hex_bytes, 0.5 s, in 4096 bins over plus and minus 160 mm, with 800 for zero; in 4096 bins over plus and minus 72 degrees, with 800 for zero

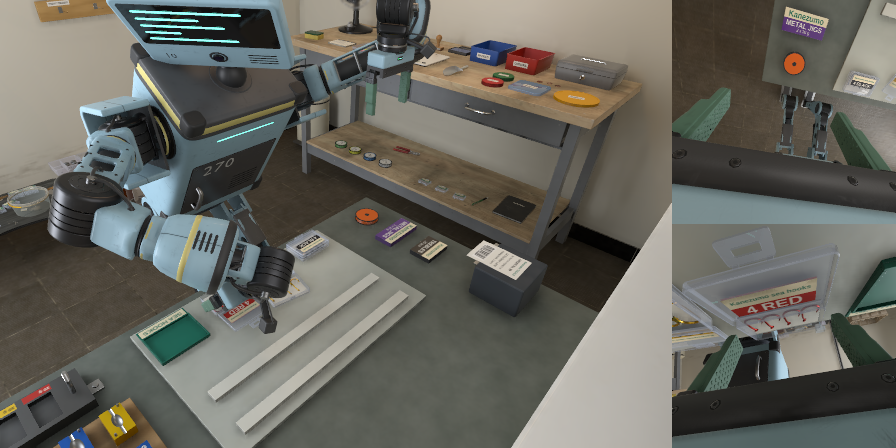R -203 650 675, -51 71 49, -69 0 -72, 98. L 128 370 1026, 0 100 0, -69 0 -72, 110. Base. Camera 687, 1 57 82, 100 -2 0

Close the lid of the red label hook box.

85F8048677F67FD7F738F800800800800800800000800800800
